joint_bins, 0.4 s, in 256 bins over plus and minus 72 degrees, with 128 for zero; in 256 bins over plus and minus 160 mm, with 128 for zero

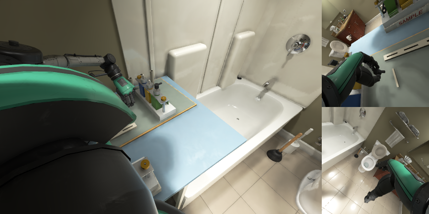R joints 97 72 -42 93 81 -107 16, 423 -420 512, 0 0 -100, 100 0 0, 96, tips 15 -12 123, 21 106 124, 4 106 125, -13 107 122, -28 104 102. L joints 72 101 -95 76 135 -82 -118, 255 574 103, 0 0 -100, -16 99 0, 16, tips 15 -31 124, 24 -63 125, 6 -62 125, -10 -43 56, -22 -41 51. Torso joints 352. Base. Head 50 42. Camera 69 64 554, 46 57 -69, 76 -65 -3

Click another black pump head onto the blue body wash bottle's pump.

128 128 128 128 128 128 128 255 128 128 128 128 128 128 128 128 128 128 128 128 128 128 128 128 135 131 134 133 141 152 3 128 128 128 128 128 128 128 128 128 128 128 128 128 128 128 128 128 128 128 128 128
